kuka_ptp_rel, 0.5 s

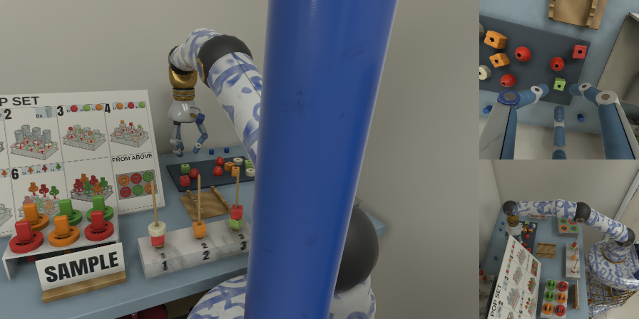R joints -6 53 -14 50 10 78 -75, 673 0 87, 0 -1 -100, 33 94 -1, 39, tips 0 -28 147, 23 14 147, -24 14 147. Torso joints 474. Base. Camera -178 248 438, 82 -41 -40, -43 -90 5

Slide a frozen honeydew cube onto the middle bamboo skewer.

PTP_REL {A1 0.42, A2 1.38, A3 0.23, A4 -1.18, A5 0.04, A6 -0.22, A7 -0.07}
GRIP(38.8)
